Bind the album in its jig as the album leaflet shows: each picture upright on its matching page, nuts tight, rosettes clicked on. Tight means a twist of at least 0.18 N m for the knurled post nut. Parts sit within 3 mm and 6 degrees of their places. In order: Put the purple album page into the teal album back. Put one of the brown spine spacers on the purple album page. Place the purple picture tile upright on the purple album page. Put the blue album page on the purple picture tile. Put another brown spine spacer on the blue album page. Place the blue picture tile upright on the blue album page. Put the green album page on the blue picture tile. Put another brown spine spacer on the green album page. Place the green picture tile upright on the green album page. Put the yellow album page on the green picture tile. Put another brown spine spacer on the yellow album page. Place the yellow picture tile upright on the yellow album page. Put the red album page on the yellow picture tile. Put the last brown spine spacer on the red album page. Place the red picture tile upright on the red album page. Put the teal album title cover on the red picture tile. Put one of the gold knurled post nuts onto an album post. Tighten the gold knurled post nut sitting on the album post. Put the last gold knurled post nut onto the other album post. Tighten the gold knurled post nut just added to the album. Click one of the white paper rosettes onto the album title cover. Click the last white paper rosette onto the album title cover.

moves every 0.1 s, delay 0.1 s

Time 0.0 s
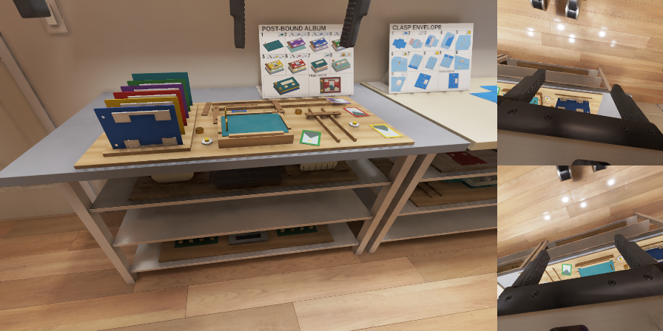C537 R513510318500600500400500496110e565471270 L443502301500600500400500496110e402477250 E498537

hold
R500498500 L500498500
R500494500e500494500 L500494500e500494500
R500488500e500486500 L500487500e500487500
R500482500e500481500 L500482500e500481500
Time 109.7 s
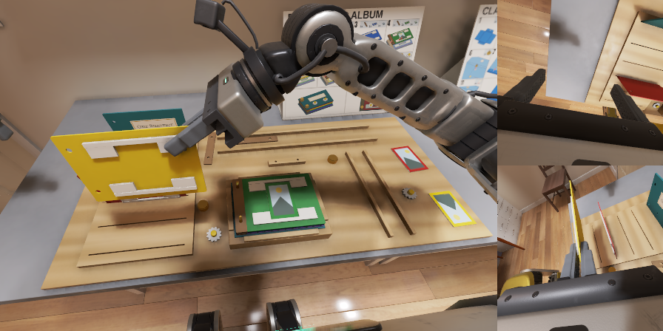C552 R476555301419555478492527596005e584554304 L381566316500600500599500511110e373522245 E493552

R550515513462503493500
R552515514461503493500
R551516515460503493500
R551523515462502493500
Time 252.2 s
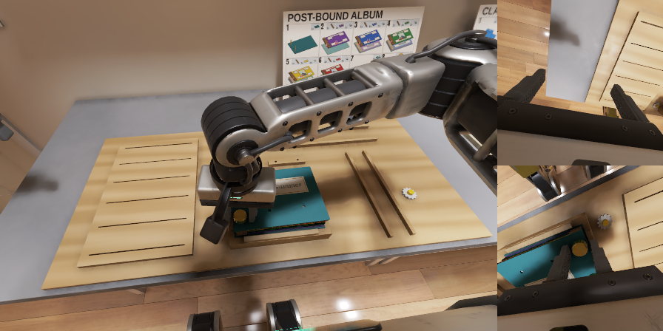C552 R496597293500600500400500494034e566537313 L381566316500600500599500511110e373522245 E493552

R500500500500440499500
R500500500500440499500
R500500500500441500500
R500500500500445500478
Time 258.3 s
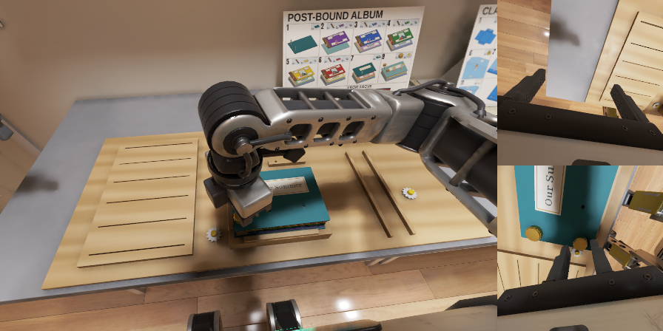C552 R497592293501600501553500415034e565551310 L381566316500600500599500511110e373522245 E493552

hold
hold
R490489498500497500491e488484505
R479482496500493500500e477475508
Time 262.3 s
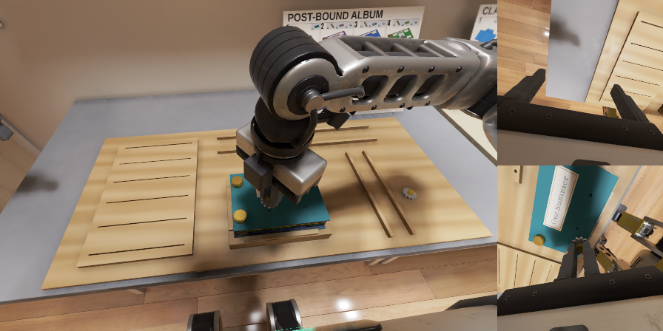C552 R513580295500600501567501426011e583536309 L381566316500600500599500511110e373522245 E493552

R526526503
R511523501
R502513501
hold
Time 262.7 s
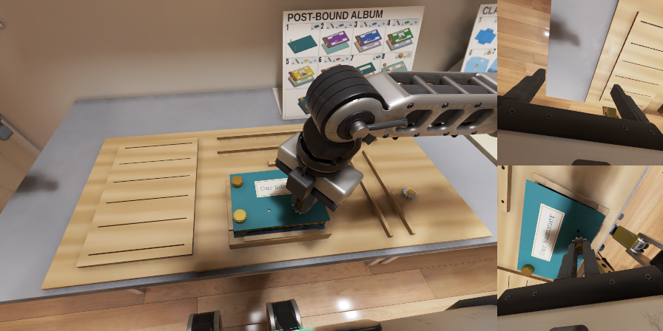C552 R525591296500600500567500426011e597541301 L381566316500600500599500511110e373522245 E493552

R500500500
hold
hold
R503502502500494500500
R506504505500489500500
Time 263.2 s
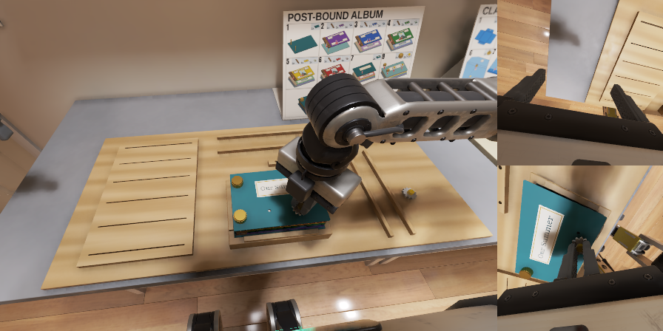C552 R525592296500600500567500426011e597541301 L381566316500600500599500511110e373522245 E493552

R508504506500487500500
R508504505500487500500
R505505504500490500500
R502505502500495499500
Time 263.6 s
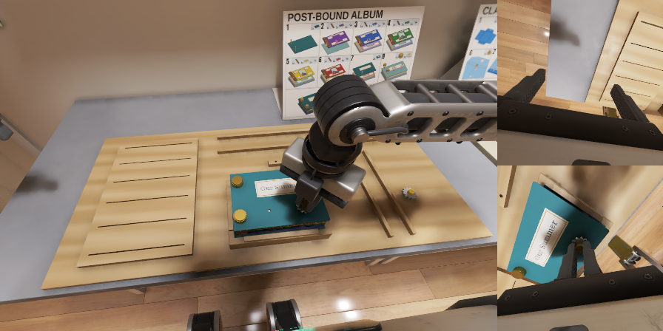C552 R528593298500600500579500439011e600541298 L381566316500600500599500511110e373522245 E493552

R501505500
R500505500
R501505500
R501505500
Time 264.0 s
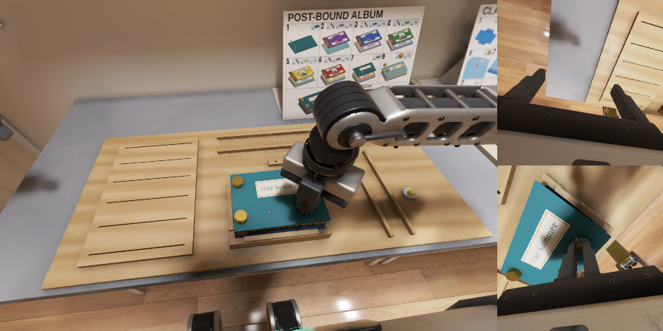C552 R529595299501600500582500443011e600542298 L381566316500600500599500511110e373522245 E493552

R501505500500500500500
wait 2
R501503500
R501501500
R501499500
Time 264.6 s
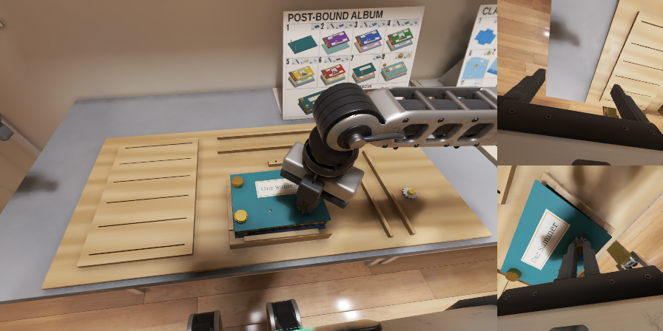C552 R529596299500600501582500443011e601542298 L381566316500600500599500511110e373522245 E493552

R501498500
hold
hold
R501499500
R501500500500500500511
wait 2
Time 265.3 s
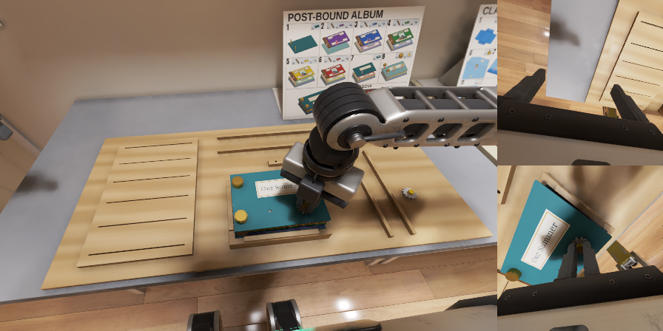C552 R529596299500600500582500443013e601542298 L381566316500600500599500511110e373522245 E493552

hold
R500499500
R500493500
R500487500
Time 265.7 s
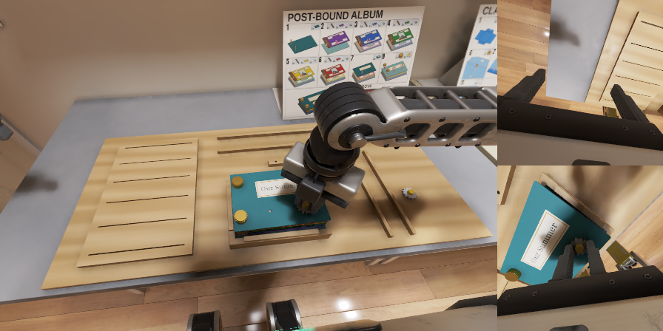C552 R529595299500600500582500443022e601542298 L381566316500600500599500511110e373522245 E493552

R500486500
R500488500
R499493500
hold
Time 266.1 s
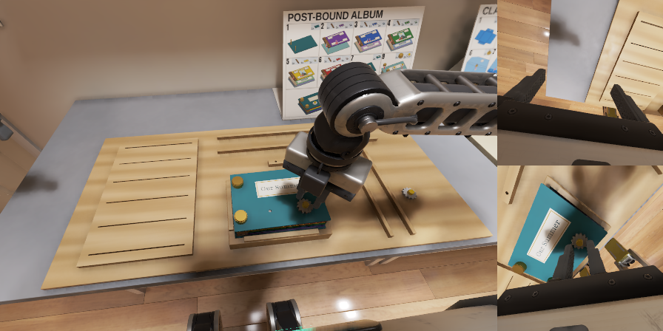C552 R529590299500600501582500443022e601540298 L381566316500600500599500511110e373522245 E493552

R500500500
hold
R502500500500499500503
R510501502500495500500
R520502505500489500500
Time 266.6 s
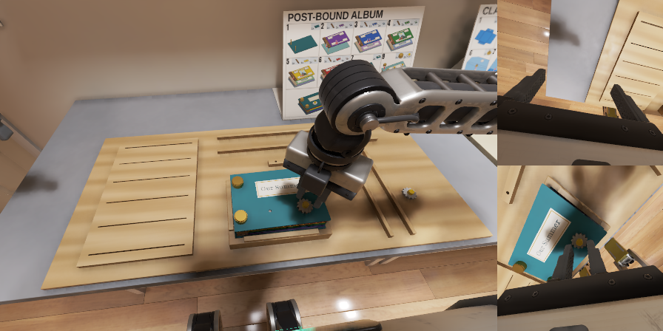C552 R529589299500600500583500444026e601540298 L381566316500600500599500511110e373522245 E493552

R533503509500482500500
R543504512500475500500
R553504514500470500500
R561505516500466500500
